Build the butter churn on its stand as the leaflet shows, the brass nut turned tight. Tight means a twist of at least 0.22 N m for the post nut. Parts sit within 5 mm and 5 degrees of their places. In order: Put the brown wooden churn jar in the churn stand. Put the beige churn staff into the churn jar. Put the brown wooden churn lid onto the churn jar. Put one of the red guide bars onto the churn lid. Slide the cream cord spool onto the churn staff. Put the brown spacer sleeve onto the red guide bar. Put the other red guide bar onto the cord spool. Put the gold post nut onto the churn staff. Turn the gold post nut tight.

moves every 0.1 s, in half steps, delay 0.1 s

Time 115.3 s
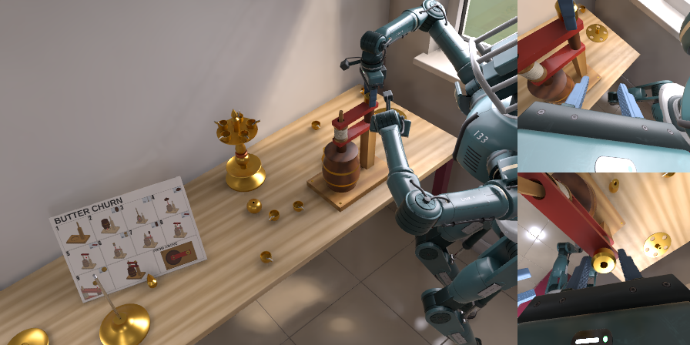C544 R565761592500600500479500598050e620716641 L577760552524570568594502465052e567729440

R500500500500382498500
R500500500500384500500
R500500500500384500500e495514503
R500500500500382500500
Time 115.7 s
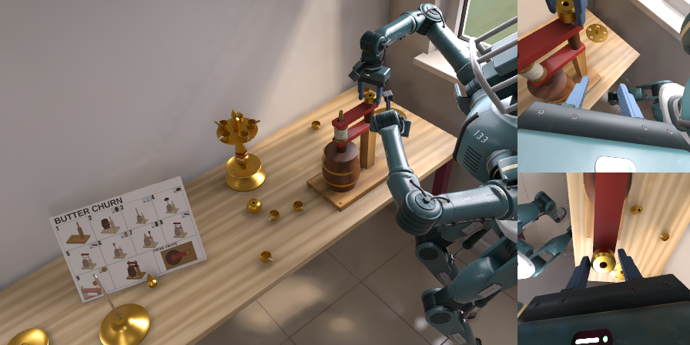C544 R565761592500600500413500550050e619720642 L577760552524570568594502465052e567729440

R500500500500382500500
R500500500500382500500e494512501
R500500502502384500500
R500500500500384498500
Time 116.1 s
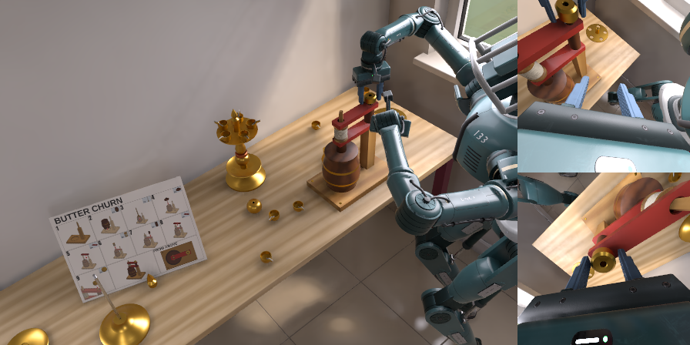C544 R565761592500600500402500478050e618722643 L577760552524570568594502465052e567729440

R500502500500382498500e494512501
R500500500500382500500
R500498500500382500500
R500500500500384500500e494510499
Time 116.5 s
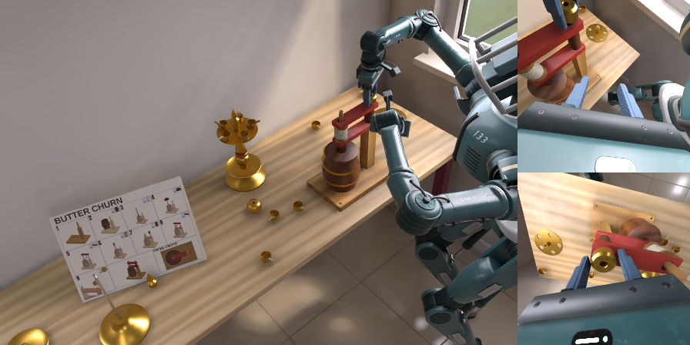C544 R565761592500600500460500408050e616725643 L577760552524570568594502465052e567730440

R498502500500390500500
R500500500500400500500
R500500500502426500500
R500500500502462500500
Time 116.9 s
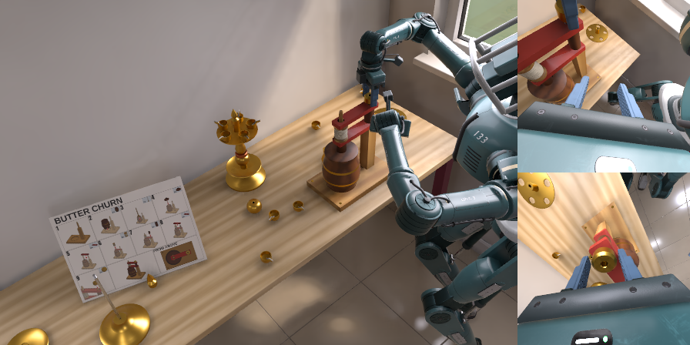C544 R565761592500600500533500406050e615728643 L577760552524570568594502465052e567730440

hold
hold
R500500500500502500460
R500500500500500500460
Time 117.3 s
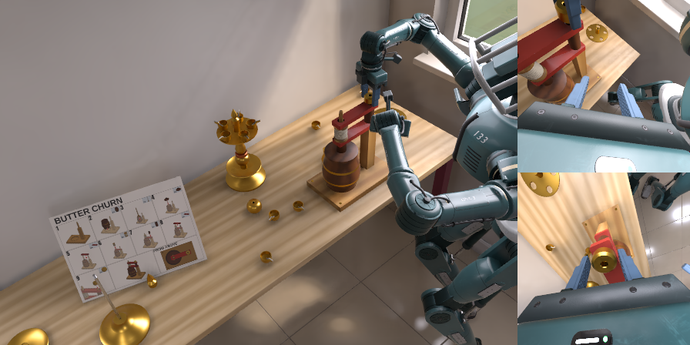C544 R565761592500600501542501409050e615728643 L577760552524570568594502465052e567730440

R500500500500500500460
R498500502500500500460
hold
hold
R498500500500514500500
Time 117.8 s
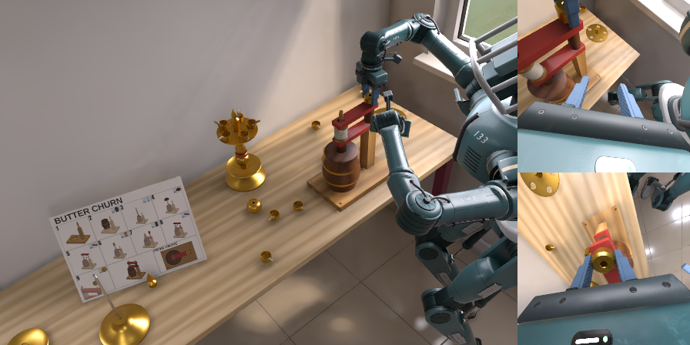C544 R565761592501600501542500409039e615728643 L577760552524570568594502465052e567730440

R498500500500538500500e504490499
R498500500500568500500
R500500502500594500500
R500500500500610502500
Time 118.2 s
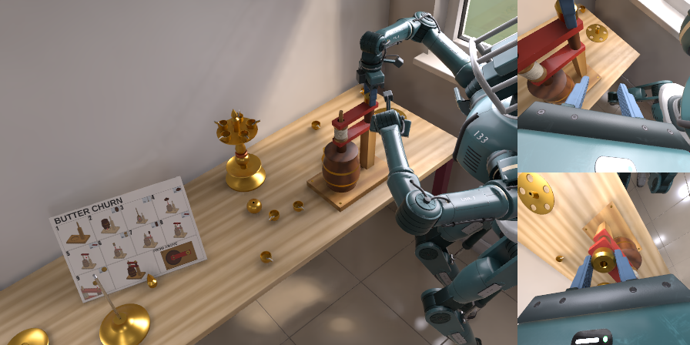C544 R565761592501600501519500402039e615727643 L577760552524570568594502465052e567730440

R500500500500616502500e508484500
R498500500500616502500
R500500500500616500500
R498500500500616502500e508486498
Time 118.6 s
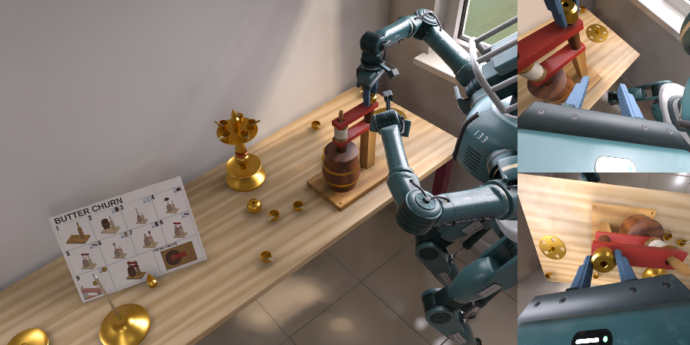C544 R565761592501600501434501425039e616724643 L577760552524570568594502465052e567729440

R498500500500616502500
R498500500500616502500
R498500500500616502500e508486498
R498500500500616502500
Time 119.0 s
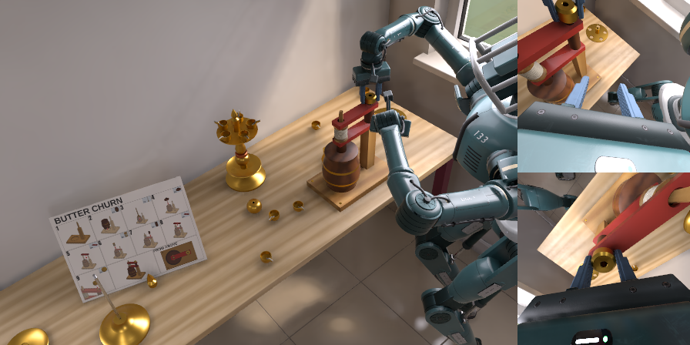C544 R565762592501600501400501497039e617722642 L577760552524570568594502465052e567729440

R498500498500616502500
R498500498500614502500e507484496
R498500498500614502500
R498500500500616502500
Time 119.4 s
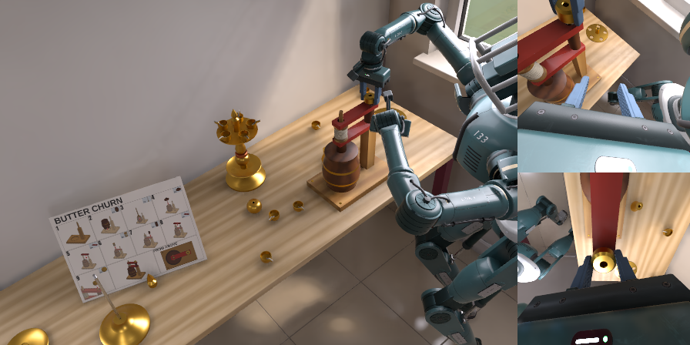C544 R566762592501600500430501571039e619719642 L577760552524570568594502465052e567730440

R498500500502616502500e507482496
R496500501502616502500
R496500501502616502500
R496500501502616502500e508480492
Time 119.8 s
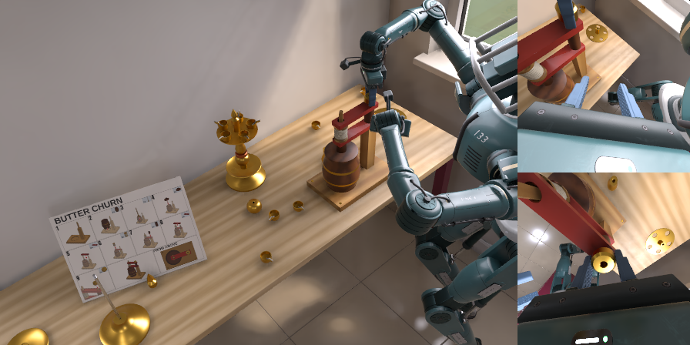C544 R566762592501600500504500600039e620716641 L577760552524570568594502465052e567729440

R496500501502616502500
R496500501502616502500
R496500501502614502500
R498500500502614502500e508476490
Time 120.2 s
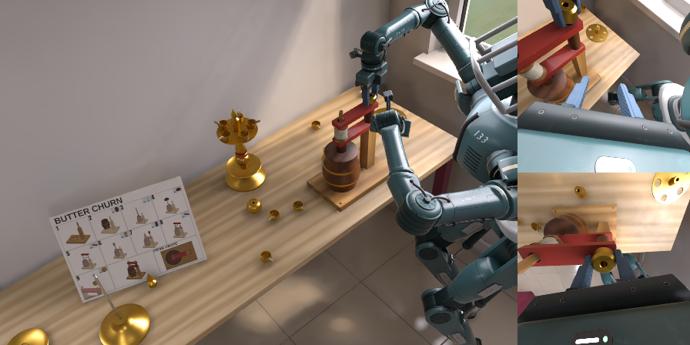C544 R565762592501600500576500565039e622713640 L577760552524570568594502465052e567730440

R498500500502616500500
R498500502502616500500
R498500502502616500500e510476488
R498500502502604500500
